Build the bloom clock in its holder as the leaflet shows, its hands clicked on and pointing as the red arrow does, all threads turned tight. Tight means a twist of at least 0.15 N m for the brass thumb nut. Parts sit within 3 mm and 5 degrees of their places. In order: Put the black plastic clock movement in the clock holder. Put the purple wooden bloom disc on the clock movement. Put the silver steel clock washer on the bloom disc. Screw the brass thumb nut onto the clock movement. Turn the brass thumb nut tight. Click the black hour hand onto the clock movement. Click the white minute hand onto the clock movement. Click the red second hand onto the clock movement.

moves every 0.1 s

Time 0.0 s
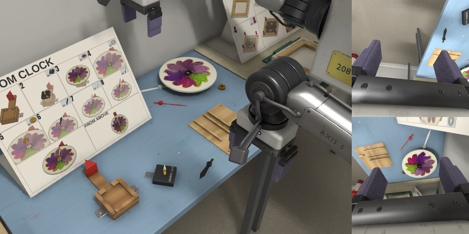C543 R480628476500600500432500573094e520610542 L543639369500600500432500573094e604605316

hold
B500504500
B500513500
B500526500
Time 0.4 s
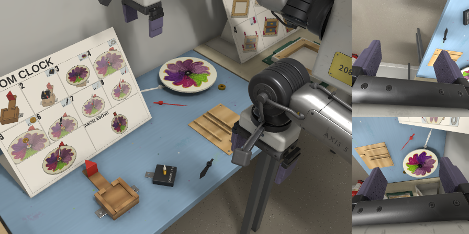C543 R482628474500600500432500573094e521610540 L545639367500600500432500573094e606605314

B500539500
B500549499
B500556499
B500561499
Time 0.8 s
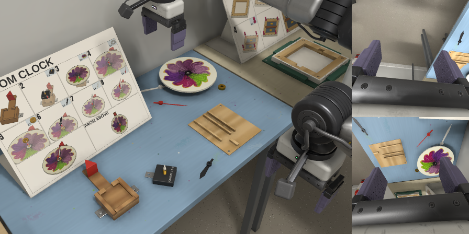C543 R498628458500600500432500573094e535610526 L560639350500600500432500573094e619605299

B500563500
B500562500
B500557499
B500550499
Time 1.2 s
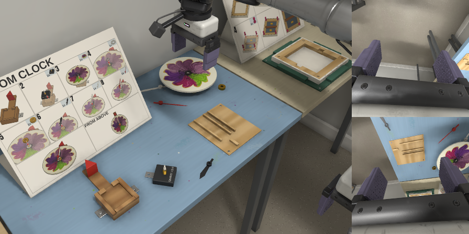C543 R516628438500600500432500574094e553610506 L578639330500600500432500573094e637605280

B499541500
B499530500
B500517500
hold
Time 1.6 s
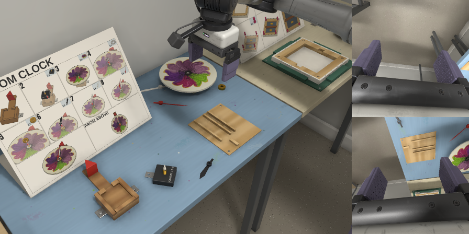C543 R524628430500600500432500573094e563610496 L587639322500600500432500573094e647605269

hold
hold
hold
hold
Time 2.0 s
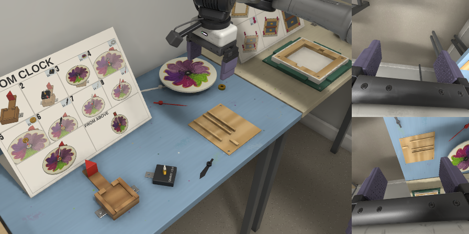C543 R523628430500600500432500573094e563610496 L586639323500600500432500573094e646605270

hold
hold
hold
hold
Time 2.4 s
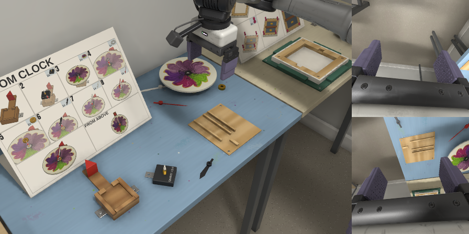C543 R523628430500600500432500573094e563610496 L586639323500600500432500573094e647605270

hold
hold
R499501500500501500500
R499503500
R499504500499502499500
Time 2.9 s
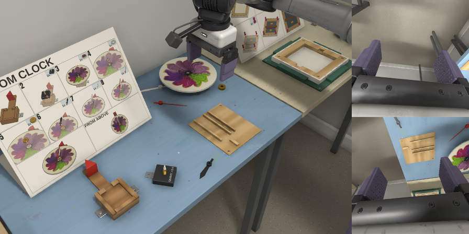C543 R523629430500600500433500574094e563610496 L586639323500600500432500573094e647605270

R498504500499503499500
R497505500499503499500
R497506499499503499500
R497508499499504499500e500506500 Le500500499
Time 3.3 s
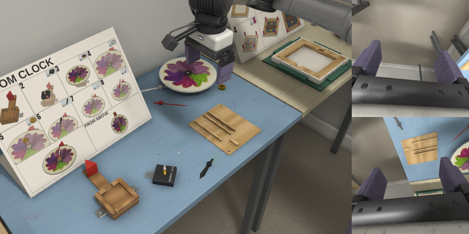C543 R522631430502600498437503578094e563611496 L586639323500600500432500573094e647605270

R497509500499505499500e500508499 Le500500499
R497509499498505499500e501506500
R496510498498505498500e501503500
R496513499499506498500e501506500
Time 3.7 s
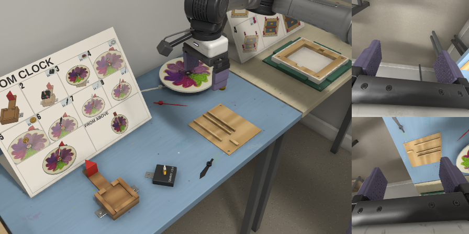C543 R520636430504600496443506582094e563613496 L586639323500600500432500573094e647605270

R495514498499506498500e500508499
R495514497498506498500e499508498
R495514496498507498500e498507497
R496516496498507498500e499507498
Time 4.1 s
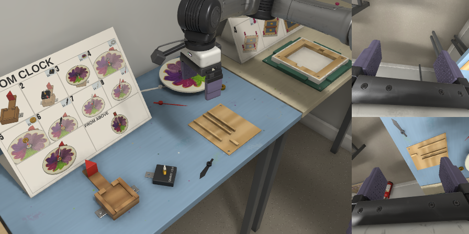C543 R518642428507600493452510587094e563616495 L586639323500600500432500573094e647605270

R496517495498507498500e499508498
R495517494498507497500e497508496
R495518493498507497500e497508496
R495519493499507498500e497508496
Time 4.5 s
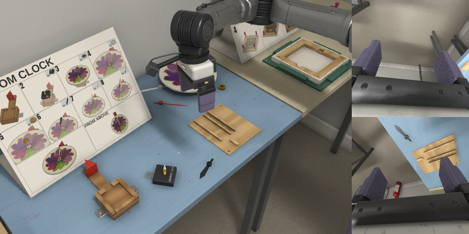C543 R516650426510599489462514592094e562619494 L586639323500600500432500573094e647605270

R496519492499507498500e497508496
R496519490499507497500e496507495
R496519489499507497500e495508493
R495518489499507498500e495508493
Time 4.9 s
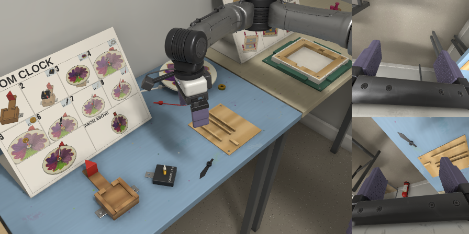C543 R514658421513598487473516595094e560622491 L586639323500600500432500573094e647605270

R496519488499506498500e494507492
R496519488500506498500e494506492
R496518487500506499500e493504491
R496517488501506499500e493503491
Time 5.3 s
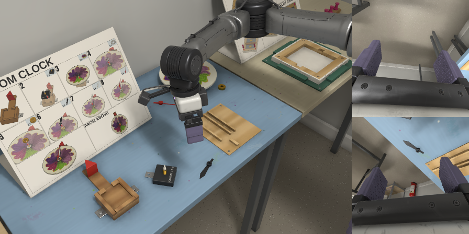C543 R513667416514598486482517597094e557625487 L586639323500600500432500573094e647605270

R496516488501506499500e493502491
R496515488501506499500e492501490
R495515488501505500500e492500490
R495514489502505500500e492498490
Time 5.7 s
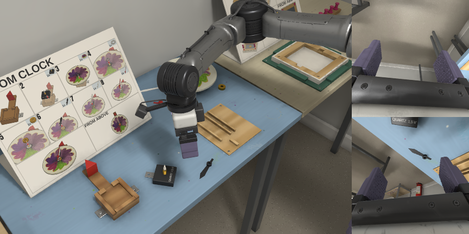C543 R511674411514598487491515598094e553626483 L586639323500600500432500573094e647605270

R495512490502505500500e493497491
R495511491502505501500e493497491
R495511492502505501500e493497491
R495510493502505501500e493496491
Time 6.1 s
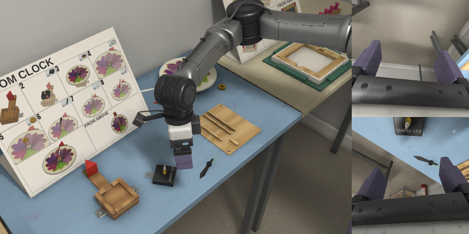C543 R509679407512599489499511599094e550625479 L586639323500600500432500573094e647605270

R494508494503505501500e494495492
R493507495503504502500e494494492
R493507497503504502500e495492494
R494506498502504502500e495493494
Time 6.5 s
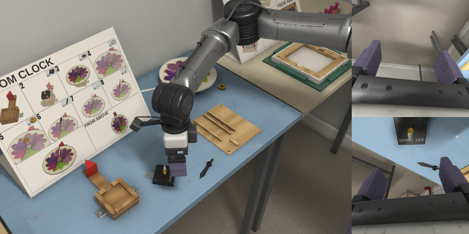C543 R506681405510599492504507600094e547622475 L586639323500600500432500573094e647605270

R493504499502504502500e496493495
R493504499503504503500e496495494
R493503500503503503500e497494496
R494503501502503502500e496493495
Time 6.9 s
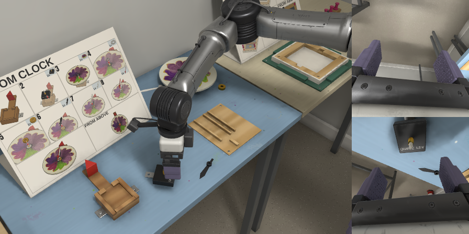C543 R503683405505600496510504599094e546620472 L586639323500600500432500573094e647605270

R494501502502503502500e497494496
R494501502502503502500e498495497
R494501502502503502500e498496497
R495501502501502502500e499495499
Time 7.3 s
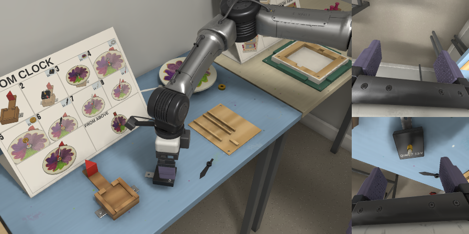C543 R500684405502600499515501599094e545617471 L586639323500600500432500573094e647605270

R496500502501502502500e499496499
R497500502e499496499
R497500501501501501500e498497497
hold
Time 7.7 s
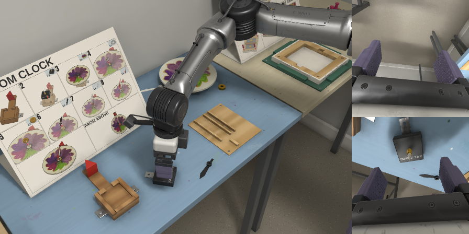C543 R499684406500600500516500599094e544616470 L586639323500600500432500573094e647605270

hold
hold
R498505501500500500478
R496511501
R495518501500501499500
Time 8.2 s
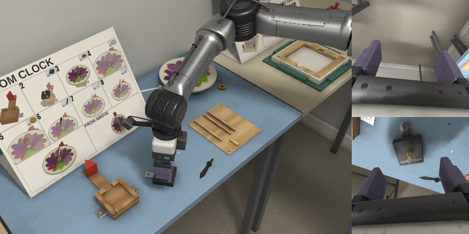C543 R498686406500600500517500599094e544616470 L586639323500600500432500573094e647605270

R496523500
R497524500
R499522501
R500517501
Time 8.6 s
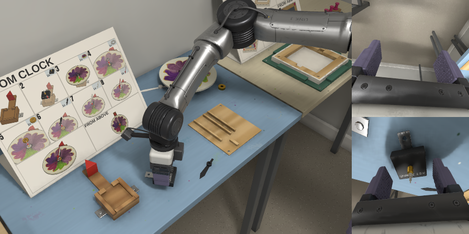C543 R497695406501600500517500598073e543620466 L586639323500600500432500573094e647605270

R500512500500500500500
R500506500
hold
hold
R500500500500500500460
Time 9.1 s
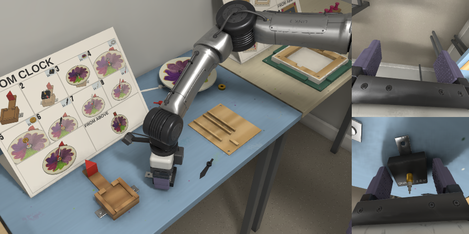C543 R497700407501600500517500598072e543621466 L586639323500600500432500573094e647605270

R500500499500500500460
R500500499500500500460
hold
hold
R500500500500500500460
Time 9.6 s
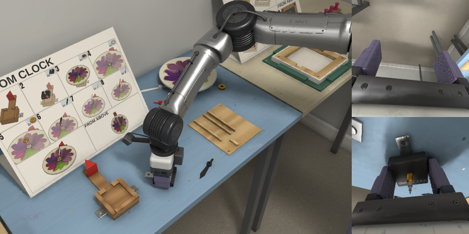C543 R497700406501600500517500598056e542621465 L586639323500600500432500573094e647605270

R500500500500500500460
R500500500500500500490
R500500500500500500490
R500500500500500500490
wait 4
R500488500
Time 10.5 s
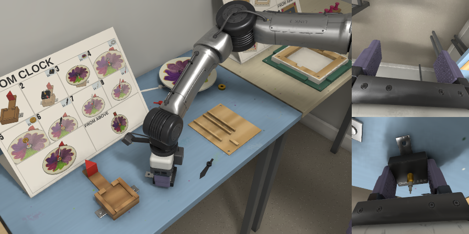C543 R497699406501600500517499599055e542621465 L586639323500600500432500573094e647605270

R497477499500501500500
R484473491500506500500e494491490
R470475481500513500500
R459482473500522501500
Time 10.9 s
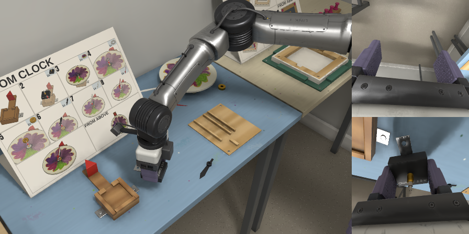C543 R490689402501600500527500596055e540618461 L586639323500600500432500573094e647605270

R456493472501528501500
R457500472501529501500
R460504475500527501500
R469507481500521501500
